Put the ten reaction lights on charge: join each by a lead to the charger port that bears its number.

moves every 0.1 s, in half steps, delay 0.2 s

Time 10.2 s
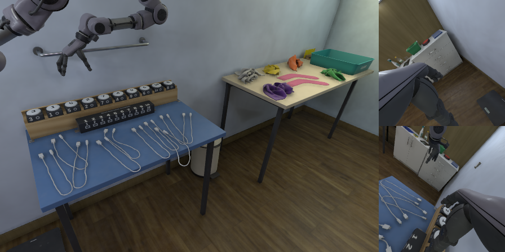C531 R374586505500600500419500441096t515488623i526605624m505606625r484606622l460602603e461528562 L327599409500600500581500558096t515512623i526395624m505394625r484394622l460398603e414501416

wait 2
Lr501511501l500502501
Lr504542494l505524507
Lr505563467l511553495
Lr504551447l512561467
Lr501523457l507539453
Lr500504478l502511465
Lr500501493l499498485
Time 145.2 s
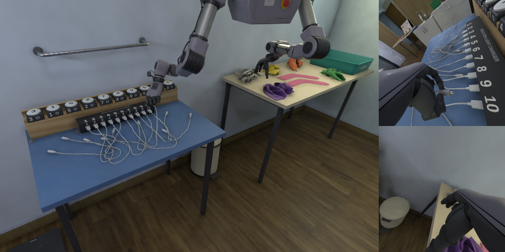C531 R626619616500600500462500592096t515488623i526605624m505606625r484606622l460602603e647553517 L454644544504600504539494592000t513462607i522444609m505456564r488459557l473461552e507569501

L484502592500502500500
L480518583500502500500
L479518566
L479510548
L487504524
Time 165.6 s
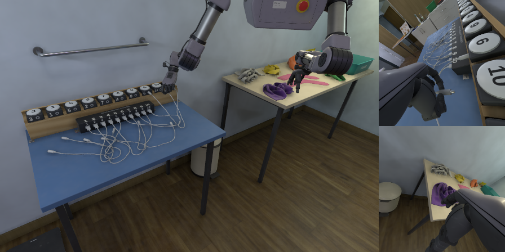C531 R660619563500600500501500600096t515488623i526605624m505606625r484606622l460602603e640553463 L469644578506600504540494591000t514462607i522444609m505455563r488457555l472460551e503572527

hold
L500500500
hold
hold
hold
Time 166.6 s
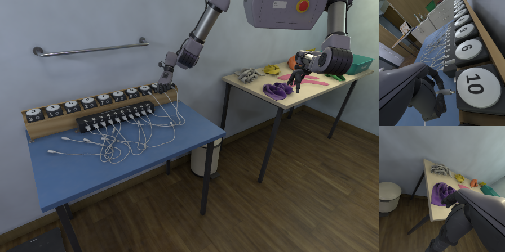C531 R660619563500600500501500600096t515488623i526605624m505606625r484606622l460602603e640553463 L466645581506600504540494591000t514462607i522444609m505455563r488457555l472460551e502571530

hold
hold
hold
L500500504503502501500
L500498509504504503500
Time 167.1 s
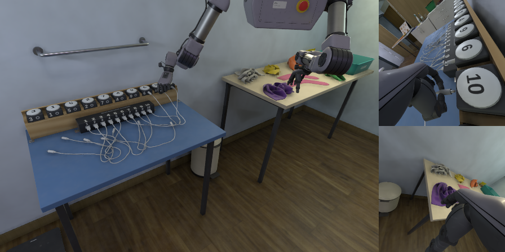C531 R660619563500600500501500600096t515488623i526605624m505606625r484606622l460602603e640553463 L466645582506600504540494591000t515463607i522444608m505455563r488457555l472460551e502571530

L498498510
L494500512501502502500
L492500511
L494500512
L493498512
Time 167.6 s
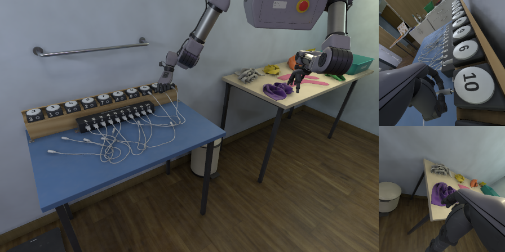C531 R660619563500600500501500600096t515488623i526605624m505606625r484606622l460602603e640553463 L465645584504600506543493590000t515463607i522444608m505455563r488457555l472460551e503572532

L491498513
L489496514
L490496516
L489494519
L486492522
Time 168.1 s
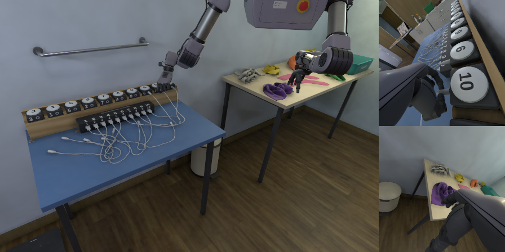C531 R660619562500600500501500600096t515488623i526605624m505606625r484606622l460602603e640553463 L464645585505600505542493590000t514462607i522444608m505455563r488457555l472460551e503572534

L485492525t508484492i499518486
L484492526
hold
Lt506484491i499517489
hold
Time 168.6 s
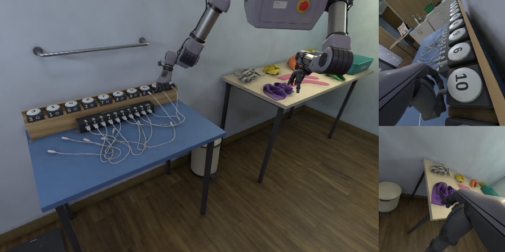C531 R660619562500600500501500600096t515488623i526605624m505606625r484606622l460602603e640553463 L463645587505600505542494590000t513461607i522443608m505455563r488457555l472460551e503571536

hold
hold
hold
L494496512t506489494i499513492
L498498505t502496498i500505498
L500500500t500501500i500501500
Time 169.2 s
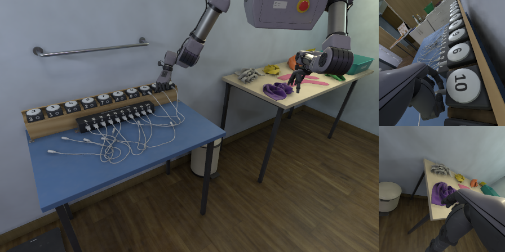C531 R660619562500600500501500600096t515488623i526605624m505606625r484606622l460602603e640553463 L463645587504600505542493590000t511460606i522443609m505455563r488457555l472460551e503571536

L503500496i500499500
L505500496t500501500
L505498493t501499499i500501499
L515484475499502498500t501500499i500499499
L524470453t500503500i500497500
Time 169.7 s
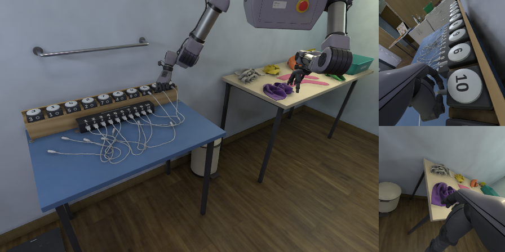C531 R660619563500600500501500600096t515488623i526605624m505606625r484606622l460602603e640553463 L463645586504600506543493590000t510462607i522441609m505455563r488457555l472460551e503571534

L532474424500508500500t500504500m500500501
L535486407500514500500t502505501m500501505r500502505l500502504
L533500398499518498500t503504501m500502507r500501505l501503505
L531508394499518498500t504503501m500502508r500501505l501502506
L530510397497516499500m500500506r500501505l500501505
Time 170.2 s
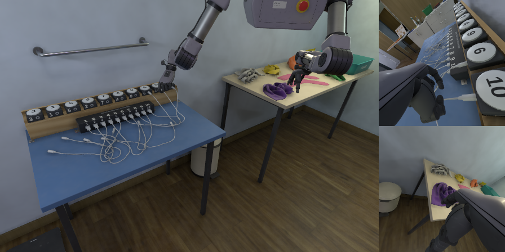C531 R660619563500600500501500600096t515488623i526605624m505606625r484606622l460602603e640553463 L470640570504600506549493587004t512466607i522439609m505456565r488458558l472461553e499568509

L530512397497516499500t502501501m500499504r500501505
L530512397499518498500r500501504
L529514395500518500500m500500502
L529524399500518500500
L526538412500516500500
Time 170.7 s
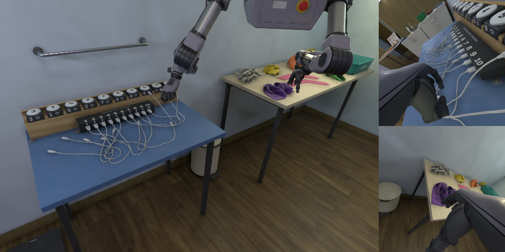C531 R660619563500600500501500600096t515488623i526605624m505606625r484606622l460602603e640553463 L478643542506600504563494578007t515469608i522439609m505456573r489459565l473462559e502558484

L520562430500516500500
L512580452500516500500
L509578473500514500500
L506558488498510501500
L501532497
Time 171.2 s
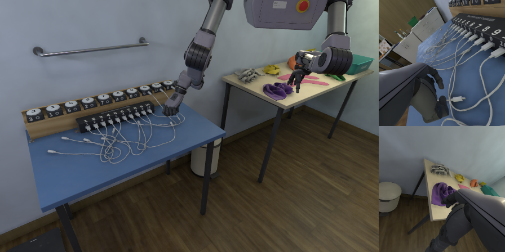C531 R660619563500600500501500600096t515488623i526605624m505606625r484606622l460602603e640553463 L483658523506600502574494567006t516469608i522439609m505457574r489460566l473462559e516560476

hold
L500502500
hold
L499500503502498499500
L495504513504492494500
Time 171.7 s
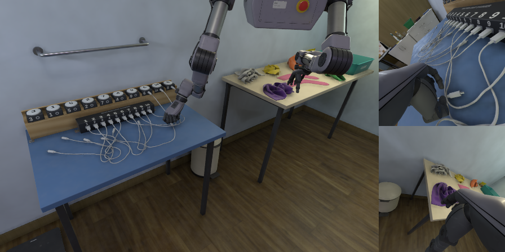C531 R660619563500600500501500600096t515488623i526605624m505606625r484606622l460602603e640553463 L483664522506600501576495565006t516469608i522439609m505457574r489460566l473462559e518562478

L491512522506488488500
L492520520503490492500
L497526508501496497500
L501526502
L500522500t500498500i500501500
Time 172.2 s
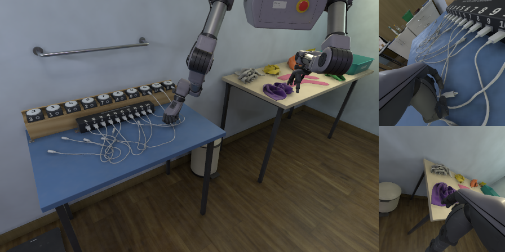C531 R660619563500600500501500600096t515488623i526605624m505606625r484606622l460602603e640553463 L482667526511599504571489570006t516469608i522439609m505457574r489460566l473462559e516564482

L500514500t500495500i500504500
L502508499
L503506501t500496500i500503501
Lt500502500i500504501
Lt500498498i500502499
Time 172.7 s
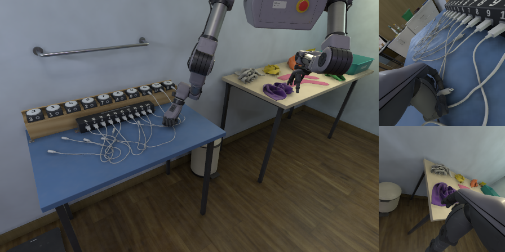C531 R660619563500600500501500600096t515488623i526605624m505606625r484606622l460602603e640553463 L482670525511599504571489570001t516465609i522441609m505457574r489460566l473462559e517565484

Lt501489494i499509495m500500497r500500498l500500498
Lt503481490i499515490r500500497
L503502505t503481490i498517490m500500497l500500497
L486494518m500500497r500500497
L466480532i499517489m500500497r500500497l500500498
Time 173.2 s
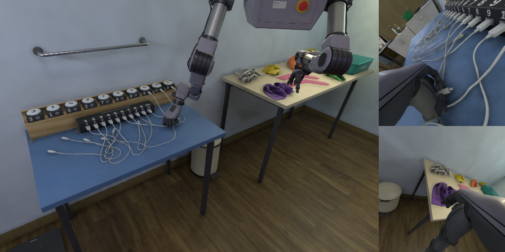C531 R660619563500600500501500600096t515488623i526605624m505606625r484606622l460602603e640553463 L482670525510599504571490570000t515462606i522443608m505456572r489459563l473462557e517565484

L440460538500494500500t505483491i499518488m500500497l500500498
L425442529498488501500t505482491m500500497r500499497l500500498
L416432525498482501500
L419432526498480501500t505482490m500500497r500499497l500499498
L417434536498478501500
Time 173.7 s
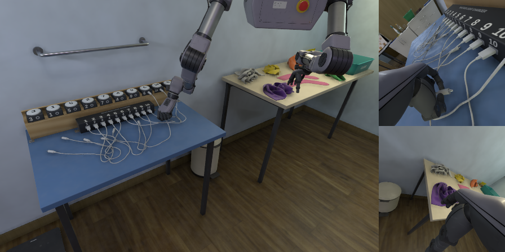C531 R660619563500600500501500600096t515488623i526605624m505606625r484606622l460602603e640553463 L469661533510599505567490574000t513462607i522444609m505456567r488459559l473462554e500559488

L419442544498480501500m500500497r500499498l500499498
L416448552496480502500
L418458555496478502500
L418476560498478501500m500499499l500499499
L420496559498482501500
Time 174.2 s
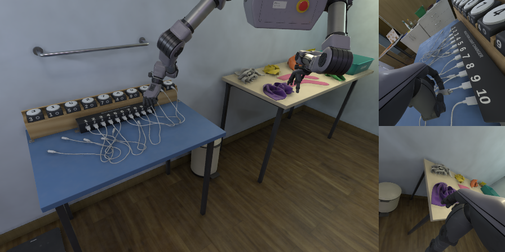C531 R660619563500600500501500600096t515488623i526605624m505606625r484606622l460602603e640553463 L447646543507600505551492585000t512461607i522444609m505456564r488458556l473461552e479549501

L434506552498486501500
L457508541
L479506521499498503500
L495504507
hold
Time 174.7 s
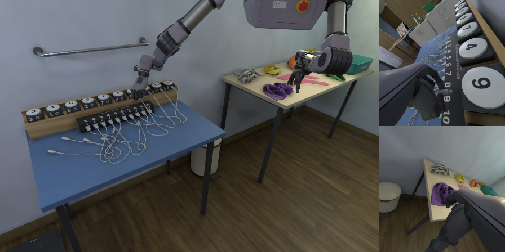C531 R660619563500600500501500600096t515488623i526605624m505606625r484606622l460602603e640553463 L431645556507600505540493591000t512461607i522444609m505455563r488457556l472460551e481556519

hold
L499500507501508502500
L498502514500514500500
L496502515500510500500
L494500514
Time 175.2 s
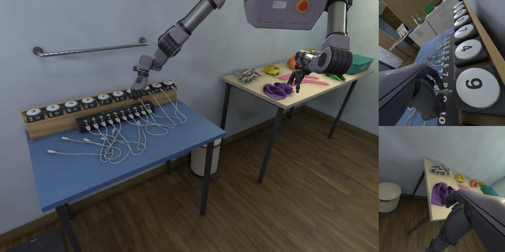C531 R660619563500600500501500600096t515488623i526605624m505606625r484606622l460602603e640553463 L430645557506600504543494590000t512461607i522444609m505455563r488457556l472460551e482557519

L492498511
L494498512
L494496514
L494496514
L492494515
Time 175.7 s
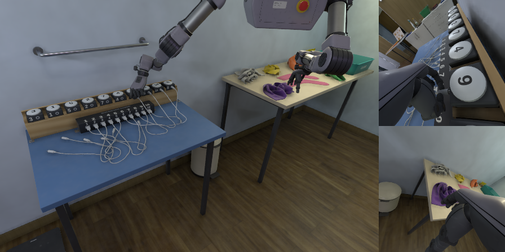C531 R660619563500600500501500600096t515488623i526605624m505606625r484606622l460602603e640553463 L429645560506600504545494589000t512461607i522443609m505455563r488457556l472460551e483558523

L492494520
L490494520
L489494523
L486492527
L486492527
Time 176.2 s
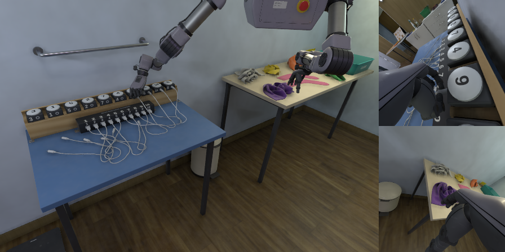C531 R660619562500600500501500600096t515488623i526605624m505606625r484606622l460602603e640553463 L428645561506600503545494589000t511460607i522443610m505455563r488457556l472460551e483558525

hold
hold
L493494519
hold
Lt507489494i499514491
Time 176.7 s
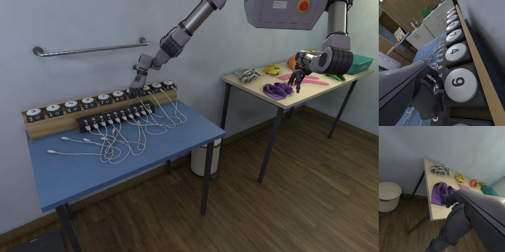C531 R660619562500600500501500600096t515488623i526605624m505606625r484606622l460602603e640553463 L427645562506600503545494589000t509459606i522443609m505455563r488457556l472460551e483558527

L495496513t502496498i499505497
L497496508t500501500i500501500
L501498502i500499500
L504500494500502500500t501501500
Lt500501500i500500499
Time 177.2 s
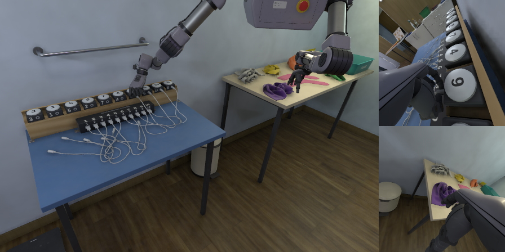C531 R660619563500600500501500600096t515488623i526605624m505606625r484606622l460602603e640553463 L427644563506600504546494589000t509460607i522442610m505455563r488457556l472460551e483558526

L505498491t500501500
L511484477t500506501i500496500m500500501r500500501l500500501
L520472455500502500500t504508501i501495500m500501505r500501505l500501504
L525478428499506498500t505506501i500497500m500502507l501502505
L528494411501510497500t505503501m500501507r500501505l501502506
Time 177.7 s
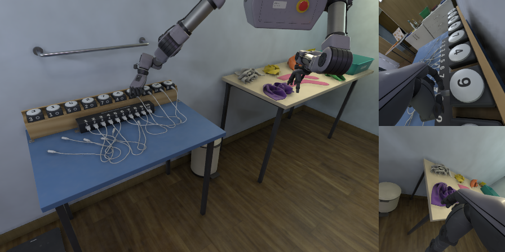C531 R660619563500600500501500600096t515488623i526605624m505606625r484606622l460602603e640553463 L430641556505600504547494588005t511467608i522437610m505456566r488458559l473461553e479553516

L526508403501514497500i500501500m500500506r500501505
L522518398501514497500i500501500m500499504l500500503
L519534406503512496500t501500500r500501503
L515550417503512496500
L511570435502514499500m500500501l500500501
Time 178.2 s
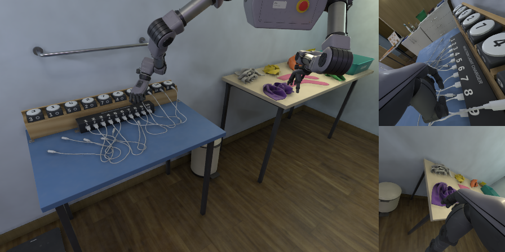C531 R660619563500600500501500600096t515488623i526605624m505606625r484606622l460602603e640553463 L435644534507600505556492583006t515469608i522438610m505456573r489460565l473462559e474540497

L506582457502514499500r500500501
L506576479500510500500
L503558492500506500500
L501532497501504502500
hold
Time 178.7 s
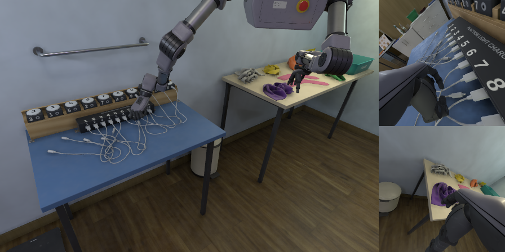C531 R660619563500600500501500600096t515488623i526605624m505606625r484606622l460602603e640553463 L437662523509599504564491577006t515469608i522438610m505456574r489460566l473462560e488554495

L500502500
hold
Lt500499500i500502500
L502502499500502500500t500498499i500502499
L504506500499506498500t501494498i500505498m500500498r500500498l500500498
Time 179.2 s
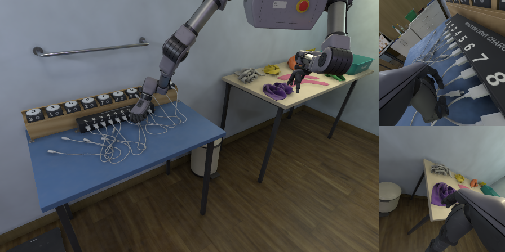C531 R660619563500600500501500600096t515488623i526605624m505606625r484606622l460602603e640553463 L438664523509600505564491576006t515469608i522439610m505456574r489460566l473462560e489556496

L504516500t501500500i500501500m500500501r500500499l500500499
L503524501t501497499i500503499m500500499r500500499
L501522502t499502501i500498501m500500501r500500501l500500501
L498512501t499501501
L495508498
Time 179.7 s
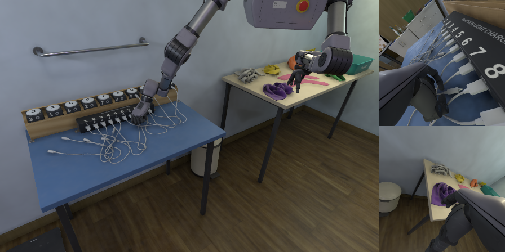C531 R660619563500600500501500600096t515488623i526605624m505606625r484606622l460602603e640553463 L438668523510599504566491574001t516465607i522442608m505456574r489460565l473462559e492559498

L493508495i500498501
L496510495
L499512498
L500510500t500501500i500499501
L500508500
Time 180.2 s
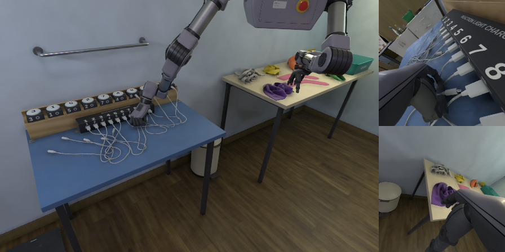C531 R660619563500600500501500600096t515488623i526605624m505606625r484606622l460602603e640553463 L437670522509599504566491574003t515467608i522441609m505456574r489460566l473462559e493561501

Li500498502
L503506501i500497503
Li500496503
Li500496504
Lt500498501i500498503
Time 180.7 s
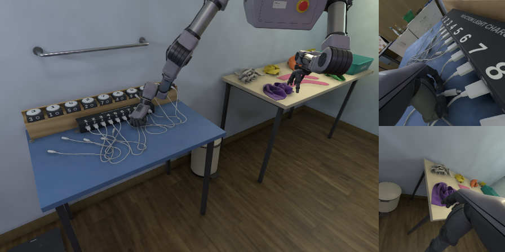C531 R660619563500600500501500600096t515488623i526605624m505606625r484606622l460602603e640553463 L437671522509600504566491574003t515468608i522442608m505456574r489460566l473462559e493561501

L503506501t500495500i500503502
L502506499t500495500i500503501
Lt500495500i500504501
Lt500496500i500504501
Lt500500499i500499501
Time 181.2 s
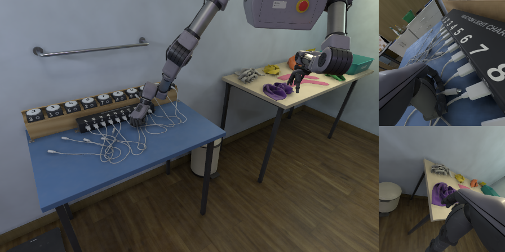C531 R660619563500600500501500600096t515488623i526605624m505606625r484606622l460602603e640553463 L436670522509600504566491574000t515463609i522446609m505456574r489460566l473462559e493561501

L506504499t501496498i500503499m500500499r500500499
L514490487t501492496i499506497m500500497r500500497l500500498
L518468473500498500500t501490496i499508496
L514434469500492500500t501491496m500500497r500500497l500500497
L505410482500486500500t502491496i500508496m500500497r500500497
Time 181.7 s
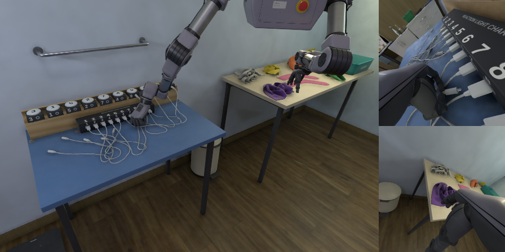C531 R660619563500600500501500600096t515488623i526605624m505606625r484606622l460602603e640553463 L438668519509600504566491575000t515461608i521447609m505456572r489460564l473462558e492558496

L483406511499484498500m500500497l500500498
L464416535498482496500m500500497r500500497l500500498
L444438558498480496500t502491496i499508495m500500497r500499497l500500498
L431458569499480498500m500500497l500499498
L426480576499480498500i499508495m500500497r500499498l500499498
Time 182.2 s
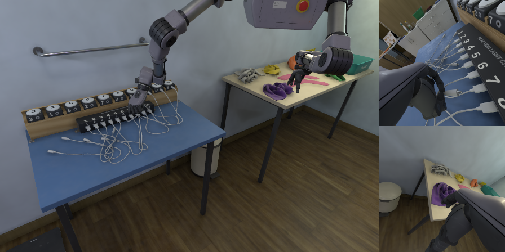C531 R660619563500600500501500600096t515488623i526605624m505606625r484606622l460602603e640553463 L432647523508600505554492584000t514459608i521448609m505456567r489460559l473462555e474537494

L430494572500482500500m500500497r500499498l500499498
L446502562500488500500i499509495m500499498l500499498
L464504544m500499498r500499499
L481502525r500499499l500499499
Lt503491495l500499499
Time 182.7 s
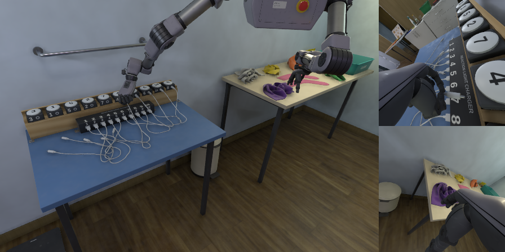C531 R660619563500600500501500600096t515488623i526605624m505606625r484606622l460602603e640553463 L417645540509599506543491590000t514459608i521449610m505455563r488458556l472461552e475548513

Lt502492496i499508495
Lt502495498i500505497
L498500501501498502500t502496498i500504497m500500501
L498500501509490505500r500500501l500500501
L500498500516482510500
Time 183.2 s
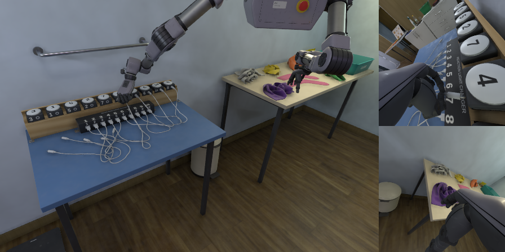C531 R660619563500600500501500600096t515488623i526605624m505606625r484606622l460602603e640553463 L416645541508600506543491590000t514459608i521449610m505455563r488457556l472460551e475549515

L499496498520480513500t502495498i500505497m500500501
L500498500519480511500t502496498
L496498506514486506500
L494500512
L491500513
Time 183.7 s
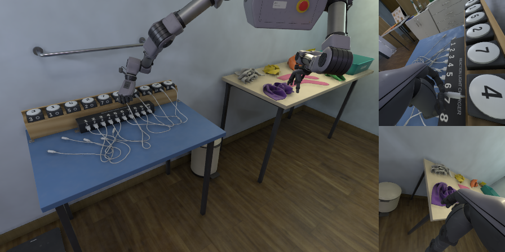C531 R660619563500600500501500600096t515488623i526605624m505606625r484606622l460602603e640553463 L415644542497598521530481594000t514459608i521449610m505455564r488457557l472460552e472543509

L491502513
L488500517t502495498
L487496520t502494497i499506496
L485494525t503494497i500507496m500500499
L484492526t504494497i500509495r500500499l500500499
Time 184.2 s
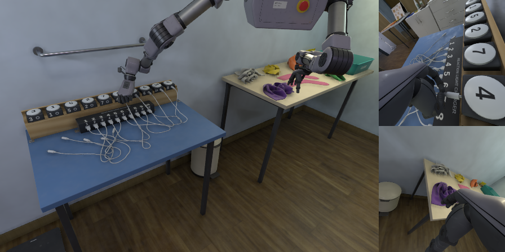C531 R660619563500600500501500600096t515488623i526605624m505606625r484606622l460602603e640553463 L414645544497598521529481594000t513457608i521448610m505455564r488457557l472460552e473546513

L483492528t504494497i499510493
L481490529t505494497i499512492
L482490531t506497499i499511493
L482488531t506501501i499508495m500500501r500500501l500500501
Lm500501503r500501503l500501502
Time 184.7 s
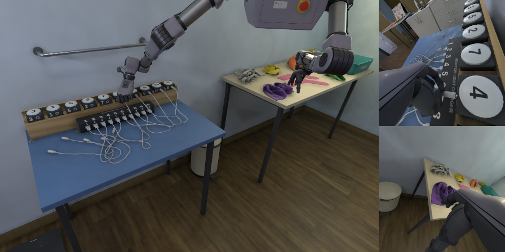C531 R661619562500600500501500600096t515488623i526605624m505606625r484606622l460602603e640553463 L412645545498598520528481594000t509452605i521447611m505455563r488457556l472460551e474548516

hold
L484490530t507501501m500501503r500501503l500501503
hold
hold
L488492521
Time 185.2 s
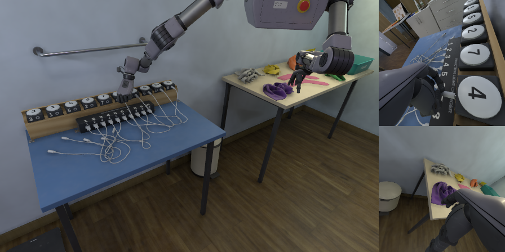C531 R661619562500600500501500600096t515488623i526605624m505606625r484606622l460602603e640553463 L412645545498598520528481594000t509452605i521447611m505457567r488458559l473461554e474548517

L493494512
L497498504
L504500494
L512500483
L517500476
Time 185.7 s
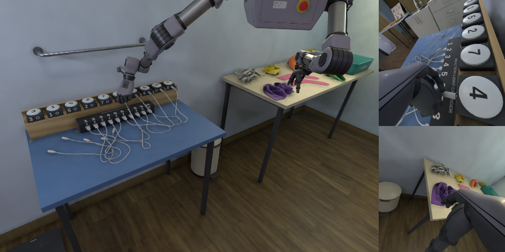C531 R660619563500600500501500600096t515488623i526605624m505606625r484606622l460602603e640553463 L413645545497598521529480594000t511454606i521448611m505457567r488458560l473461555e474546513

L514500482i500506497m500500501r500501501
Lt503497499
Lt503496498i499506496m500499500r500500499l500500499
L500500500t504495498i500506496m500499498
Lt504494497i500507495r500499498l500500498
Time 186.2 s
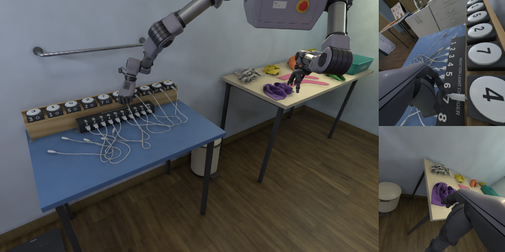C531 R660619563500600500501500600096t515488623i526605624m505606625r484606622l460602603e640553463 L415645541497598521529480594000t513456607i521451609m505456568r488459560l473461554e473544509

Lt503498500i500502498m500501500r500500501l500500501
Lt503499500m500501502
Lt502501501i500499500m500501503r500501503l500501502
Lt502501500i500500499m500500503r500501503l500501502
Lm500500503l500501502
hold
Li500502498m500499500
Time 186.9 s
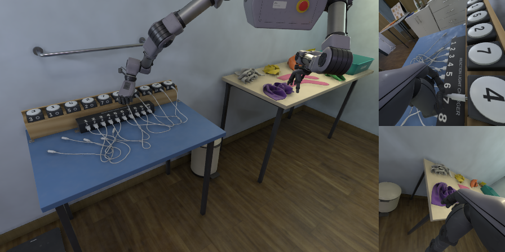C531 R660619563500600500501500600096t515488623i526605624m505606625r484606622l460602603e640553463 L415645541497598521529480594000t513457607i521449610m505457569r489460562l473462556e473544509

L500498500496504500500t502502500i500499499m500499500
L499494503489512496500t502508501i501493500m500500502r500500502l500500501
L498494505487518495500t501513501i501488500m500501504r500500503l500500503
L496494506485518496500t500513501i501488501
L495496509482518495500t500508500m500500502
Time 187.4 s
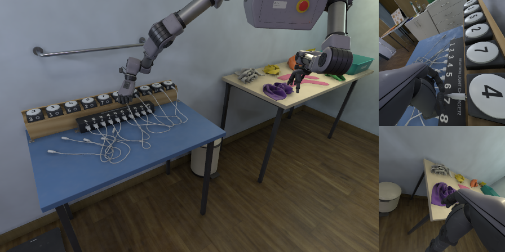C531 R660619563500600500501500600096t515488623i526605624m505606625r484606622l460602603e640553463 L415644542500599516536485592000t515463608i522443609m505457573r489460564l473462558e473545511

L491498513482520495500i500498500
L487500520488516497500t501500500
L487504520
L486506518
L490510516t501499500i500501500
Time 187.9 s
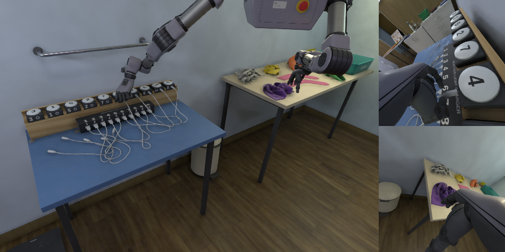C531 R660619563500600500501500600096t515488623i526605624m505606625r484606622l460602603e640553463 L413644545505600503548495588009t515471608i522437610m505457574r489460566l473462560e477551519

L494506512
L497504504500500500500
hold
L500500500
Lt500497500i500504500
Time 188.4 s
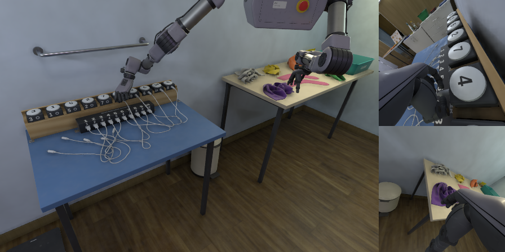C531 R660619563500600500501500600096t515488623i526605624m505606625r484606622l460602603e640553463 L411645547505600503548494588008t516470608i522437610m505457574r489460566l473462560e478554524

Lt500496500i500505500
Li500505500
Lt500497500i500505500
Lt499500500i500505500
Lt500497498i499505497m500500499l500500499
